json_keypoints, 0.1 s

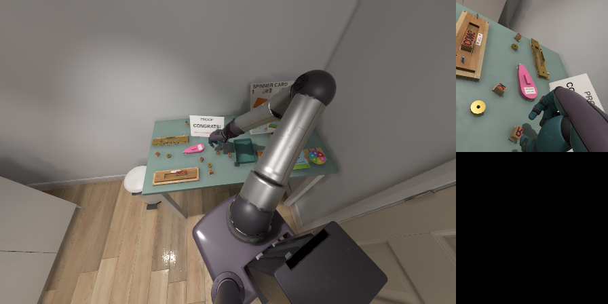R 478 -112 66, 0 0 -100, 83 55 0, 16, tips 15 25 124, 15 69 125, 6 43 74, -10 40 66, -21 40 59. Base. Head -32 56. Camera 2 113 795, 47 -30 -83, -53 -85 0
{"arm": {"points": [478.0, -112.4, 185.5, 463.3, -122.2, 65.5, 493.3, -102.3, 65.6], "thumb": [14.8, 25.1, 123.9], "index": [15.4, 68.9, 124.9], "middle": [5.8, 43.3, 74.0], "ring": [-10.1, 40.0, 66.0], "little": [-21.2, 39.5, 59.4]}, "base": [0.0, 0.0, 0.000], "head": [-0.563, 0.976]}

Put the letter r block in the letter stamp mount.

{"arm": {"points": [477.2, -111.4, 182.1, 462.5, -121.6, 62.1, 492.6, -101.6, 62.1], "thumb": [15.2, 25.1, 124.0], "index": [15.3, 68.6, 124.9], "middle": [5.7, 43.4, 74.3], "ring": [-10.1, 40.3, 65.7], "little": [-21.5, 39.6, 59.1]}}
